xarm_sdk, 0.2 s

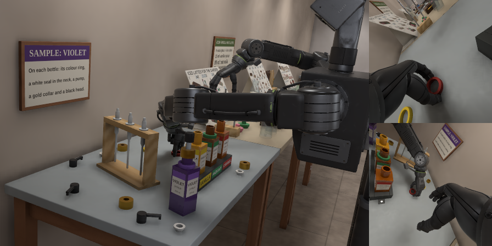R 460 -257 1032, 0 0 -100, 75 66 0, 63, tips 12 2 105, 17 77 105, 3 77 106, -10 78 102, -23 75 92. L 561 -112 812, 0 0 -100, -19 98 0, 42, tips 12 -11 105, 20 -66 106, 5 -65 105, -8 -34 55, -18 -33 50. Base. Camera -18 1077 1249, 41 -88 -24, -89 -44 9
right.set_servo_cartesian([459.6, -257.5, 1031.6, 179.8, 0.1, 131.1])
right.set_gripper_position(663)
right.move_thumb(12.4, 1.6, 104.6)
right.move_index(17.3, 77.3, 105.5)
right.move_middle(3.3, 76.9, 105.6)
right.move_ring(-10.5, 77.6, 102.0)
right.move_little(-22.8, 75.3, 91.5)
left.set_servo_cartesian([560.8, -112.2, 812.3, 180.0, 0.0, -168.9])
left.set_gripper_position(442)
left.move_thumb(12.4, -11.1, 104.9)
left.move_index(20.0, -66.0, 105.6)
left.move_middle(5.0, -65.1, 105.2)
left.move_ring(-8.3, -34.1, 55.1)
left.move_little(-18.0, -33.0, 49.9)
base.move(0.0, 0.0, 0.0)

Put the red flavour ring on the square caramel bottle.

right.set_servo_cartesian([460.6, -257.7, 1031.8, 179.8, 0.1, 131.1])
right.set_gripper_position(659)
right.move_index(17.2, 77.2, 105.4)
right.move_middle(3.3, 77.0, 105.6)
right.move_ring(-10.4, 77.0, 102.0)
right.move_little(-23.6, 78.1, 90.3)
left.set_servo_cartesian([561.0, -112.4, 810.8, 180.0, -0.1, -169.0])
left.set_gripper_position(264)
left.move_thumb(12.4, -14.9, 104.8)
left.move_index(19.9, -61.7, 105.6)
left.move_middle(5.0, -61.0, 105.2)
left.move_ring(-8.4, -34.4, 54.4)
left.move_little(-17.8, -33.1, 50.0)
base.move(0.1, 0.1, 0.0)
